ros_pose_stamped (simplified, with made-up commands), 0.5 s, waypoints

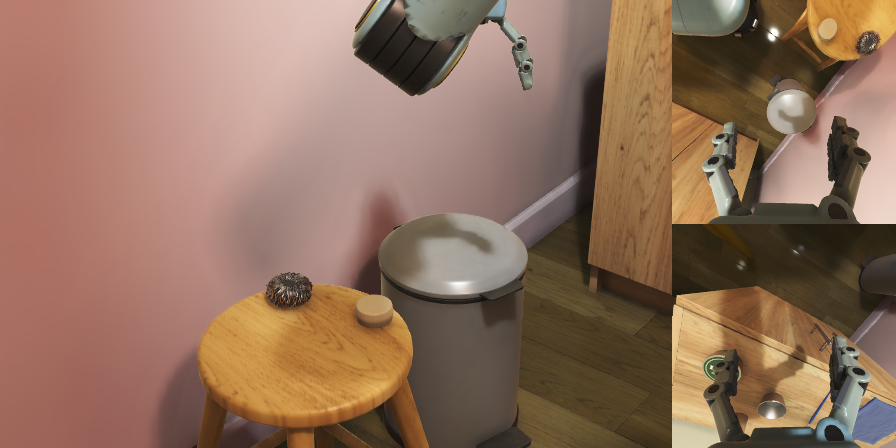R 629 -241 837, 0 0 -100, 0 100 0, 104. L 379 405 687, 0 0 -100, 0 100 0, 104. Camera -890 306 1234, 84 19 -51, 20 -98 -4
right_pose: {position: {x: 0.6294, y: -0.2411, z: 0.8370}, orientation: {x: 0.000, y: 1.000, z: 0.000, w: 0.000}}
right_gripper: {position: 0.1040}
left_pose: {position: {x: 0.3792, y: 0.4051, z: 0.6875}, orientation: {x: 0.000, y: -1.000, z: 0.000, w: 0.000}}
left_gripper: {position: 0.1040}

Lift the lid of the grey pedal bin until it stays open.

right_pose: {position: {x: 0.6253, y: -0.2402, z: 0.8371}, orientation: {x: 0.000, y: 0.997, z: -0.002, w: 0.081}}
left_pose: {position: {x: 0.3872, y: 0.3994, z: 0.6552}, orientation: {x: -0.054, y: -0.997, z: -0.056, w: -0.023}}
left_gripper: {position: 0.0990}
